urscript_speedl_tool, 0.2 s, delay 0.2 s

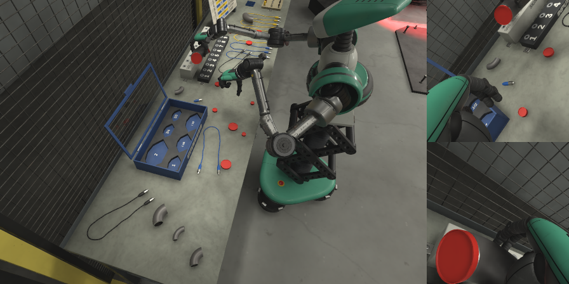R -77 869 1271, -12 99 8, -86 -14 49, 53, tips 15 14 124, 24 82 125, 7 83 126, -10 43 56, -22 42 51. L 83 824 920, -1 100 -1, 76 0 -65, 70, tips 15 -4 124, 24 -89 125, 6 -90 125, -10 -40 66, -21 -39 60. Base. Camera 1020, 0 80 60, 100 0 0

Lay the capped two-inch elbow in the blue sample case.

speedl(in_tool([0.000, 0.000, 0.000, 0.00, 0.00, 0.00]), a=5) # right
rq_move(152) # right
set_thumb([0.000, 0.000, 0.000]) # right
set_index([0.000, 0.000, 0.000]) # right
set_middle([0.000, 0.000, 0.000]) # right
set_ring([0.000, 0.000, 0.000]) # right
set_little([0.000, 0.000, 0.000]) # right
speedl(in_tool([0.002, -0.001, 0.000, 0.00, 0.00, 0.00]), a=5) # left
rq_move(67) # left
set_thumb([0.000, 0.000, 0.000]) # left
set_index([0.000, 0.000, 0.000]) # left
set_middle([0.000, 0.000, 0.000]) # left
set_ring([0.000, 0.000, 0.000]) # left
set_little([0.000, 0.000, 0.000]) # left
set_base([0.008, 0.112, 0.06])
